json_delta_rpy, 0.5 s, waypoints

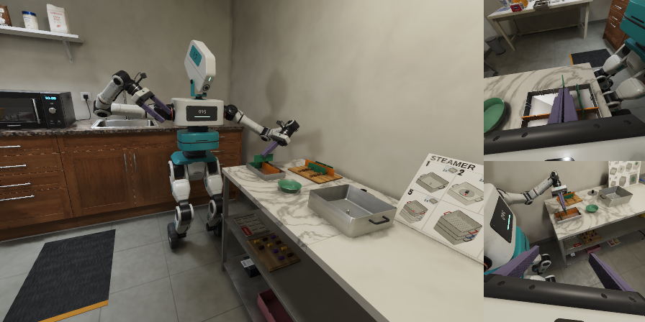R 314 -248 320, 19 73 -66, 89 -41 -20, 128. L 474 281 107, 0 -76 -64, -100 1 0, 2. Base. Camera 1523 -412 466, -84 44 -31, 45 89 5

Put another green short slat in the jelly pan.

{"right": {"position": {"x": 0.9, "y": 0.5, "z": -0.1}}, "left": {"position": {"x": 0.0, "y": 0.0, "z": -25.0}, "rotation": {"roll": 0.0, "pitch": 0.0, "yaw": 0.1}, "grip": 0.00}}
